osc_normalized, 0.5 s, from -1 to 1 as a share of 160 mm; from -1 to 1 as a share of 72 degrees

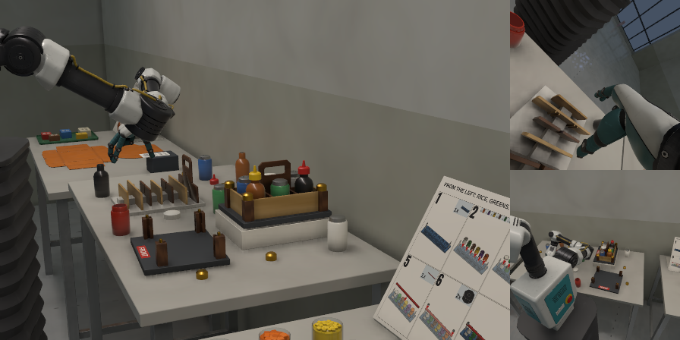R 399 -394 1006, 25 7 -97, -27 96 0, 96, tips 15 -12 123, 23 106 124, 6 106 125, -10 41 66, -21 39 60. Base. Camera -1688 -527 1431, 97 -11 -23, -12 -99 -2

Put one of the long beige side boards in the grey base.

[0.004, 0.027, -0.140, 0.001, 0.001, 0.007, -0.65, 0.001, 0.067, 0.006, 0.000, -0.094, 0.006, 0.000, -0.075, 0.000, 0.000, 0.000, 0.000, 0.000, 0.000, 0.000, 0.001, 0.000, 0.001]
